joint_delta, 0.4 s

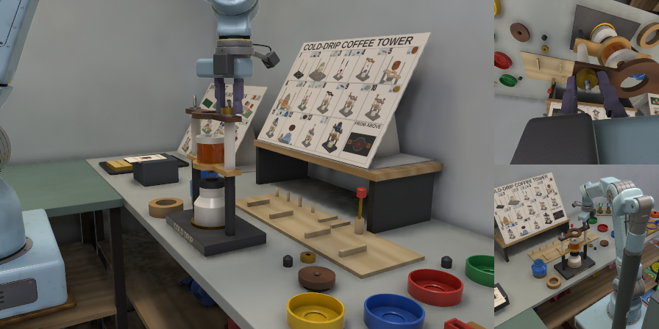R joints 15 16 0 103 -19 71 120, 494 -118 1077, 1 0 -100, -42 91 0, 28. Torso joints 501. Camera 115 -840 1146, 48 85 -21, 87 -49 0

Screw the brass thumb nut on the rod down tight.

R488500486509505490569491
